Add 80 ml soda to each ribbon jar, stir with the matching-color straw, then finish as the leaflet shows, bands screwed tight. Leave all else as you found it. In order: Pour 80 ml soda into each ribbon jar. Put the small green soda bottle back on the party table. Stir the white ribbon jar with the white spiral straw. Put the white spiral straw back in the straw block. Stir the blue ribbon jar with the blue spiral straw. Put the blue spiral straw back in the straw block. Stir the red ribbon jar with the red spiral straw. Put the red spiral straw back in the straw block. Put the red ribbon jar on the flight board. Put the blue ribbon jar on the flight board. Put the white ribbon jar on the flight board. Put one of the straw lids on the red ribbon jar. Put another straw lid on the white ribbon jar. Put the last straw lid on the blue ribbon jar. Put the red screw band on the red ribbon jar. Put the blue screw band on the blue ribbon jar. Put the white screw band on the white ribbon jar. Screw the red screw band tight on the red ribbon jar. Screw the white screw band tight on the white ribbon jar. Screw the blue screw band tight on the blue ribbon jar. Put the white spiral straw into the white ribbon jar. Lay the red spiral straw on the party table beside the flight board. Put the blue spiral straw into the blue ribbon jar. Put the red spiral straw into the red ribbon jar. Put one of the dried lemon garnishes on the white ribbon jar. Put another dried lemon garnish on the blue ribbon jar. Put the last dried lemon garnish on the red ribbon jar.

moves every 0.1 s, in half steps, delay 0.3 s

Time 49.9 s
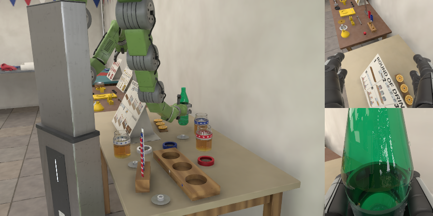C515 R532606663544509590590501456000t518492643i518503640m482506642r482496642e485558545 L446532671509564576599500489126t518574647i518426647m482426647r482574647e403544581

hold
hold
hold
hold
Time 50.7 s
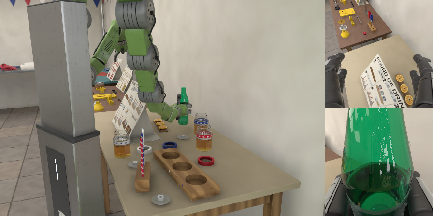C515 R532606663544509590590501456000t518492643i518503640m482506642r482496642e485558545 L446532671509564576599500489126t518574647i518426647m482426647r482574647e403544581

R500514500
R501516498
R499516497
R499510497
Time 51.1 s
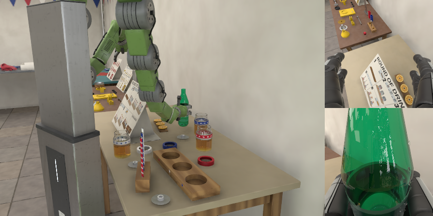C515 R532608663544509589590500456000t518492643i518503640m482506642r482496642e485557546 L446531670509564576599500489126t518574647i518426647m482426647r482574647e403544581

R499506497
hold
hold
hold
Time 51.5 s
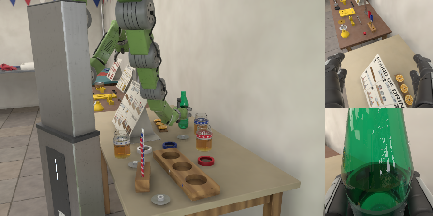C515 R532611662544509589590500456000t518492643i518503640m482506642r482496642e486555550 L446532671509564576599500489126t518574647i518426647m482426647r482574647e403544581

Rt500509496i500491496m500486494r500513494
Rt500501500i500499500m500499500r500501500
Rt500499500i500501500m500501500r500499500
Rt500499500i500501500m500501500r500499500
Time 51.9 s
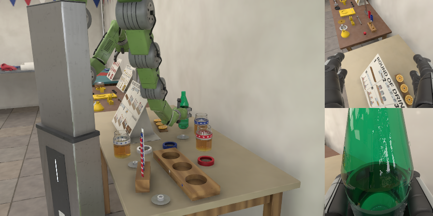C515 R532611663544509589590500456000t518492643i518503640m482506642r482496642e487555551 L446531671509564576599500489126t518574647i518426647m482426647r482574647e403544581

Rt500499499i500501499m500501499r500499499
Rt500499500i500502500m500501500
Rt500490501i500513504m500512502r500488502
Rt500480502i500525506m500522503r500477504
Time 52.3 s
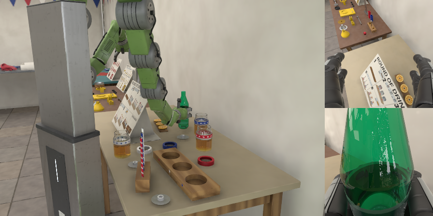C515 R532611663544509589590500456001t518489644i518506640m482509643r482492643e487555551 L446532671509564576599500489126t518574647i518426647m482426647r482574647e403544581

Rt500472501i500536505m500529502r500467503
Rt500478501m500524502r500474502
Rt500482501i500521501m500520501r500480501
Rt500486500i500515500m500516500r500485500
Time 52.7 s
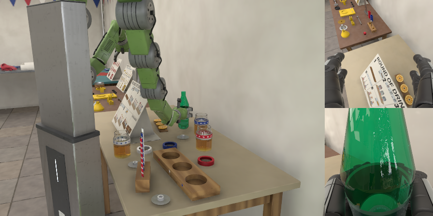C515 R532611663544509589590500456031t518475646i518521645m482523646r482478645e487555551 L446531671509564576599500489126t518574647i518426647m482426647r482574647e403544581

Rt500491500i500509500m500511500
Rt500495500
hold
hold
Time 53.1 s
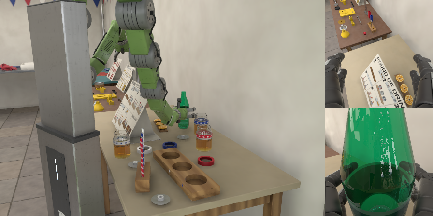C515 R532611663544509589590500456082t518451646i518549647m482548647r482452647e487555551 L446532671509564576599500489126t518574647i518426647m482426647r482574647e403544581

hold
hold
hold
hold
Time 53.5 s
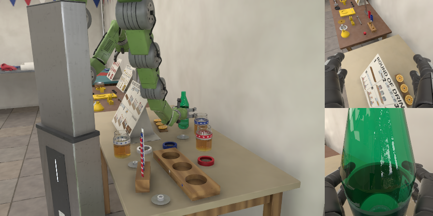C515 R532611663544509589590500456088t518448647i518551646m482552647r482448646e487555551 L446531671509564576599500489126t518574647i518426647m482426647r482574647e403544581

hold
hold
hold
hold
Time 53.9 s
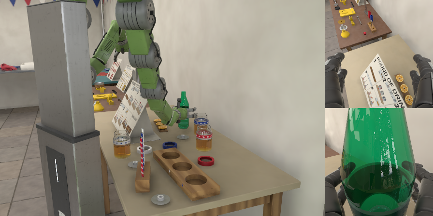C515 R532611663544509589590500456088t518448647i518552646m482552647r482448646e487555551 L446531671509564576599500489126t518574647i518426647m482426647r482574647e403544581

hold
hold
R495498488
R486498472
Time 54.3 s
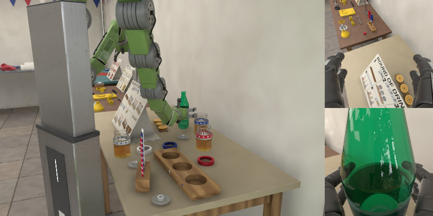C515 R532611663544509589590500456088t518448647i518552646m482552647r482448646e487555551 L446531671509564576599500489126t518574647i518426647m482426647r482574647e403544581

R476498451
R468498433503500499500
R464498424
R464498424
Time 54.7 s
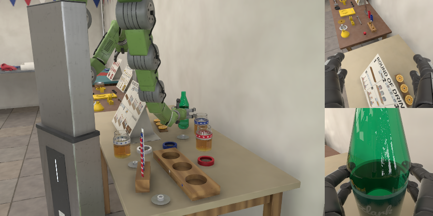C515 R530612659544510589590500456088t518448647i518552646m482552647r482448646e485558546 L446532671509564576599500489126t518574647i518426647m482426647r482574647e403544581

R468498433
R474498443
R480498457
R486500472
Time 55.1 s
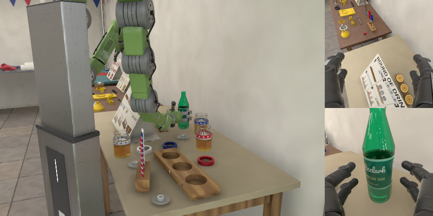C515 R522611643544509589590500456088t518448647i518552646m482552647r482448646e478564527 L446531670509564576599500489126t518574647i518426647m482426647r482574647e403544581

R491498484
hold
hold
hold
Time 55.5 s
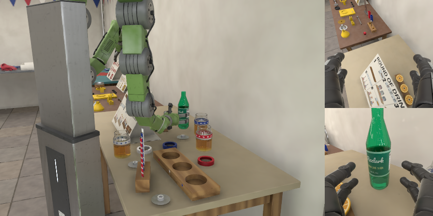C515 R519611635544509589590500456088t518448647i518552646m482552647r482448646e475565516 L446531671509564576599500489126t518574647i518426647m482426647r482574647e403544581

hold
R498490478497510510500t500509500i500494500m500495500r500506500
R496480457494518520500t500515500i500488500m500489500r500512500
R491476445494522524500i500487500m500489500r500513500
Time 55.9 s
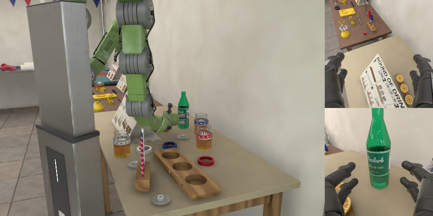C515 R518611635544509590590500456088t518448647i518552646m482552647r482448646e475565515 L446531671509564576599500489126t518574647i518426647m482426647r482574647e403544581

R491474441493524526500t500507500i500488500m500489500r500512500
R492474439492526528500i500488500m500488500r500512500e496484448
R495470434491530534500t500506500i500488500m500488500r500512500e501486448
R496466432488534539500t500511500i500488500m500488500r500512500e502482454
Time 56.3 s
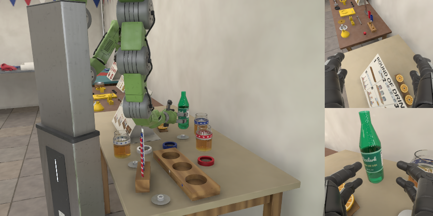C515 R518608626553519583582511444063t518462647i518541646m482542647r482459646e473564507 L446531670509564576599500489126t518574647i518426647m482426647r482574647e403544581

R500464441487532541500t500512500i500488500m500488500r500512500
R504460459486528543500t500512500i500495500m500493500r500505500
R512458477484524543500t500505500i500495500m500494500r500505500
R516456495484518543500t500505500i500497500m500496500r500503500
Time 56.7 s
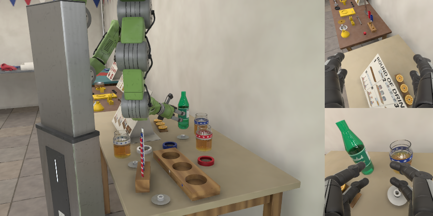C515 R517601612562540567563525427041t518470647i518527646m482529647r482473646e473560495 L446531670509564576599500489126t518574647i518426647m482426647r482574647e403543581

R524456515483514545500t500506498i500490497m500490497r500510497
R529454531482510547500t500502500i500498500m500498500r500502500
R532454542484508546500t500505498i500493498m500492497r500507498
R533454545484508546500t500498501i500503502m500503501r500497502
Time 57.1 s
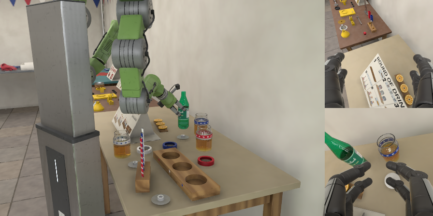C515 R519593607554566552542533415026t518479647i518521646m482521647r482479646e472556497 L446531670509564576599500489126t518574647i518426647m482426647r482574647e403543580

R527458542485512544500i500503501r500497501
R521460536486520543500
R514466528489530542500
R508472523491540538500
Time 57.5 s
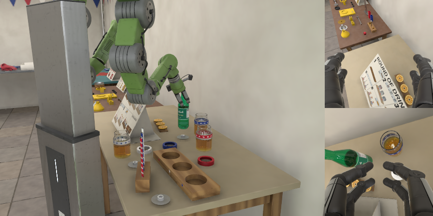C515 R525584616530586541524535409019t518482646i518517646m482517645r482483646e477553519 L446531671509564576599500489126t518574647i518426647m482426647r482574647e403543580

R503480515491548534500
R497486510492556532500
R491492504491564529500
R484496500490570527500
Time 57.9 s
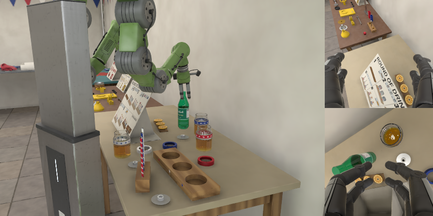C515 R527578623511595529490531405024t518480647i518520646m482520646r482480646e487545537 L446531671509564576599500489126t518574647i518426647m482426647r482574647e403543580

R480498499490574524500
R482498495490572524500
R485498494490562522500
R488498496492550516500
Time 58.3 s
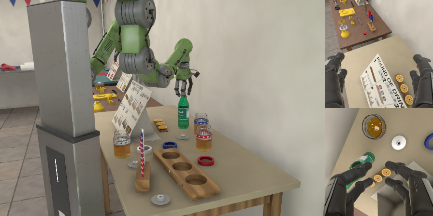C515 R525577623502598520441517421024t518480647i518520647m482520646r482480647e491541545 L446531670509564576599500489126t518574647i518426647m482426647r482574647e403543580

R492500498494534511500
R495500497496520507500
hold
R499498497500502500500
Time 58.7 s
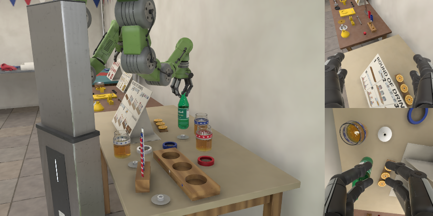C515 R522577623496599513411502454024t518480647i518520647m482520646r482480647e492540549 L446531670509564576599500489126t518574647i518426647m482426647r482574647e403543580

hold
hold
B499500499
B494500495
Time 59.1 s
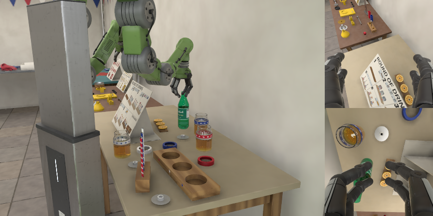C515 R521577623494599513409500459024t518480647i518520647m482520646r482480647e493540549 L446531671509564576599500489126t518574647i518426647m482426647r482574647e403543580

B485499489
B474499481
B464499473
B456500466
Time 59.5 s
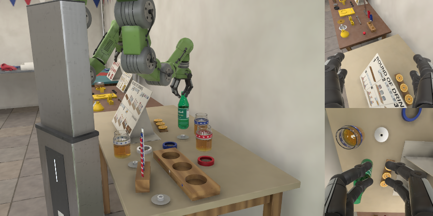C515 R522577621494599512408500460024t518480647i518520647m482520646r482480647e492540548 L447532670509564576599500488126t518574647i518426647m482426647r482574647e403543580

B448500460
B442500455
B438500452
R499500502 B435500449
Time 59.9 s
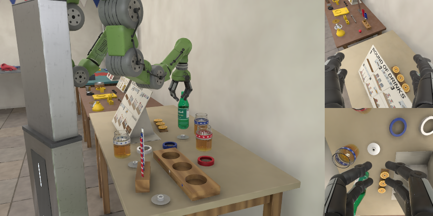C515 R518577599496599513405500468024t518480647i518520647m482520646r482480647e483540531 L448531654516564575598500479126t518574647i518426647m482426647r482574647e397543570

B432500447
B432500448
B434500449
B438500452
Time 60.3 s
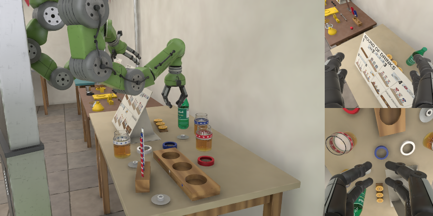C515 R508577564497599514402500483024t518480647i518520647m482520646r482480647e465540504 L447532629527564572594500465126t518574647i518426647m482426647r482574647e385543554

B442500455
B448500460
B456500466
B465499473
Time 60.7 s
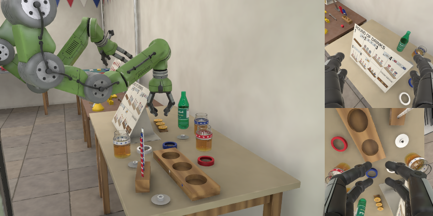C515 R493577530500599514400500498024t518480647i518520647m482520646r482480647e441540477 L442531603538564567587500451126t518574647i518426647m482426647r482574647e370543539

B475499480
B485499488
B494500495
hold
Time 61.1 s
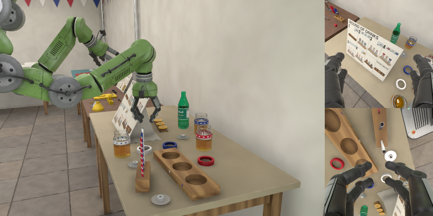C515 R480576510501599514400500507024t518480647i518520647m482520646r482480647e422540461 L437531588544564563582500443126t518574647i518426647m482426647r482574647e358543530

hold
hold
hold
hold
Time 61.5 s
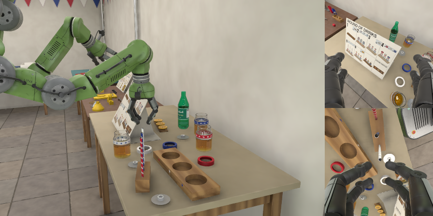C515 R479577508501599514400500509024t518480647i518520647m482520646r482480647e418540458 L437531586545564562581500442126t518574647i518426647m482426647r482574647e355543529

hold
hold
hold
R500500500
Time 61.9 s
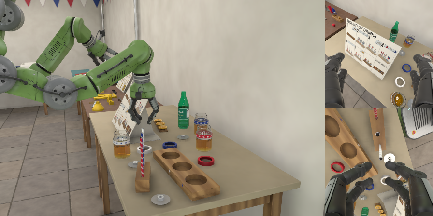C515 R479577508501599514400500509024t518480647i518520647m482520646r482480647e418540458 L437531586545564562581500442126t518574647i518426647m482426647r482574647e355543528

R495498497
R488498496
hold
hold
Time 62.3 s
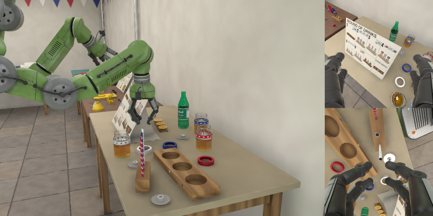C515 R479577508501599514400500509024t518480647i518520647m482520646r482480647e418540458 L437532586545564562581500442126t518574647i518426647m482426647r482574647e355543529

hold
hold
hold
hold
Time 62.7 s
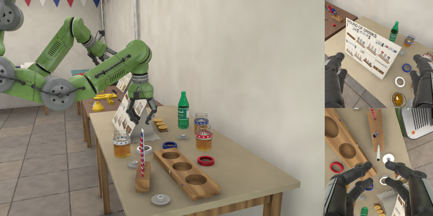C515 R478577507501599514400500509024t518480647i518520647m482520646r482480647e417540457 L437531586545564562581500442126t518574647i518426647m482426647r482574647e355543528

R498508499
R496520498
R499530497
R501534498
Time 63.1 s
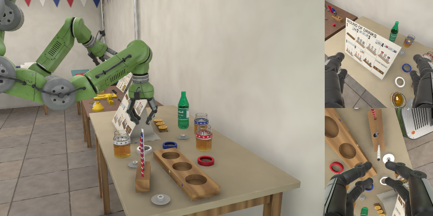C515 R478577508501599514400500509024t518480647i518520647m482520646r482480647e417540457 L437532586545564562581500442126t518574647i518426647m482426647r482574647e355543529

R501528498
R498518499
hold
R496500498 L496498498
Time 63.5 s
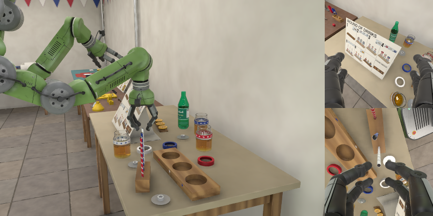C515 R478584508501599514400500509024t518480647i518520647m482520646r482480647e417543457 L437531586545564562581500442126t518574647i518426647m482426647r482574647e355543528

hold
hold
Rt500503500i500497500m500498500r500503500
Rt500505500i500495500m500496500r500505500
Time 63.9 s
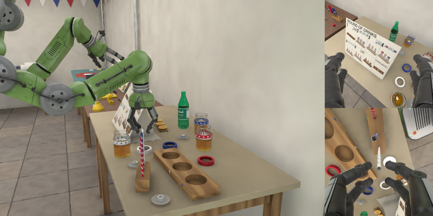C515 R478586508501599514400500509024t518480647i518520647m482520646r482480647e416544456 L437531586545564562581500442126t518574647i518426647m482426647r482574647e355543528

Rt500505500m500495500
Rt500505500i500495500m500495500r500505500
Rt500505500i500495500m500495500r500505500
Rt500505500i500495500m500495500r500505500
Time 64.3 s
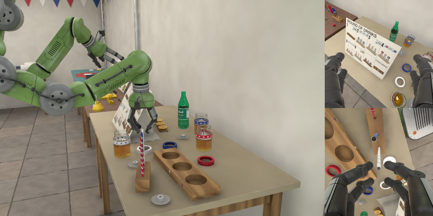C515 R478586508501599514400500509018t518483647i518517647m482518646r482483647e416544456 L437531586545564562581500442126t518574647i518426647m482426647r482574647e355543528

Rt500505500i500495500m500495500r500505500
Rt500505500i500495500m500495500r500505500
Rt500500499i500499500m500495500r500505500
Rt500500499i500500499m500495500r500505500
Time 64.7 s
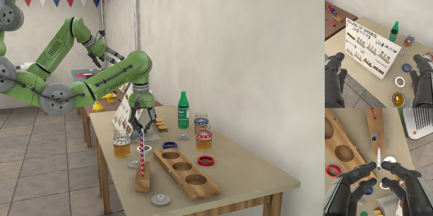C515 R478586508501599514400500509007t518489647i518512647m482512646r482488647e416544456 L437531586545564562581500442126t518574647i518426647m482426647r482574647e355543528

Rt500503499i500496498m500499499r500501499
Rt500507498i500491497m500495497r500505497
Rt500508497i500489496m500493496r500507496
hold
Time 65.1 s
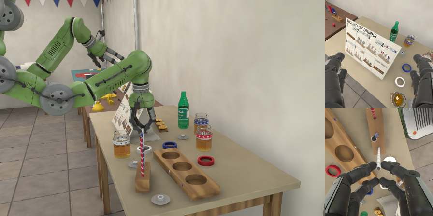C515 R478586508501599514400500509006t518489647i518512647m482507647r482493647e416544456 L437531586545564562581500442126t518574647i518426647m482426647r482574647e355543528

hold
R499478497t500504499i500494498m500497499r500503499 L513494514500488491500
R500456496 L532488533503476481500
R500436496 L548484551504464475500
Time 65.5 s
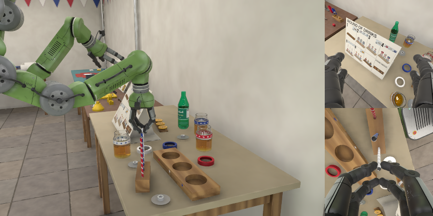C515 R478586508501599514400500509003t518491646i518510647m482506645r482494646e416544456 L437531586545564562581500442126t518574647i518426647m482426647r482574647e355543528

R497424496m500497499 L556480561503460472500
R494420506500496500500 L549472560500468479500
R490424522499490502500t500505497i500492497m500496498r500504498 L534468555493482492500
R480434546501482503500t500506498m500495498r500505498 L515462544484498509500
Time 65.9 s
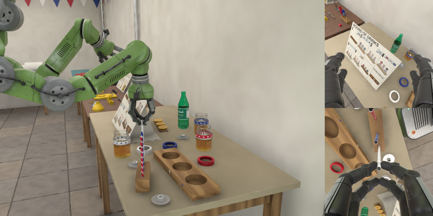C515 R478575507502599514400500509004t518491647i518511647m482507646r482494646e417541457 L445529595540557572591489459126t518574647i518426647m482426647r482574647e363544531

R472440569501476503500i500491497 L501458537478514524500
R467444578501472503500t500506498 L494456533475522530500
R467448580502472501500m500495498r500506498 L491464529472524528500
R463460582501480498500i500490496m500494497 L490488519470524518500
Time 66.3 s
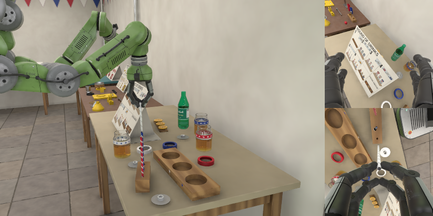C515 R475560514499599515400499499003t518491647i518510647m482506646r482494646e419531461 L451522606532563570594486469126t518574647i518426647m482426647r482574647e378538538

R457474581500488496500r500506497 L486518509470522505500
R446486580500500491500t500507497 L483546498469516490500
R439496576500512491500 L482564488471510482500
R435504574497526496500 L484554487480506482500
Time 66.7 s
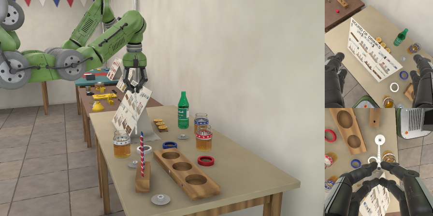C515 R468551533497599514402499482003t518491647i518510647m482506646r482494646e421521472 L450519611531581549589494455126t518574647i518426647m482426647r482574647e385522549

R438506569494536503500 L490534490486504488500
R453506550495532504500 L497516494
R471504530498522504500
R487502511499512502500 L502498496500500500500
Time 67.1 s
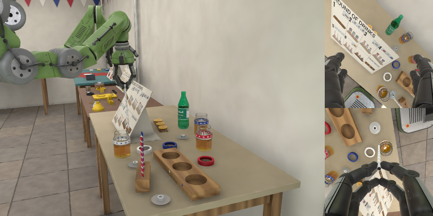C515 R455550550502599511400503494003t518492647i518510647m482506645r482494645e416521483 L447530610543585531584476451126t518574647i518426647m482426647r482574647e379528552

hold
R497498496502500501500
L496498495
R497498496
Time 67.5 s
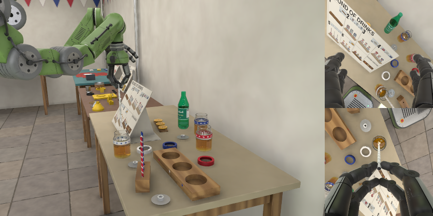C515 R450552557501600508400501509003t518492647i518510647m482506645r482494645e414519489 L447532610544585529583474451126t518574647i518426647m482426647r482574647e378530552

R497502496
R499522497
R499544497e497524496
R500568496e494532490
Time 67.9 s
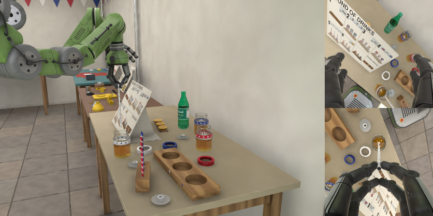C515 R450552557501600508400500509003t518492647i518510647m482506645r482494645e414520489 L447532609544585529583474451126t518574647i518426647m482426647r482574647e377530552

R497586496
R497592496
R497588496
R497572496
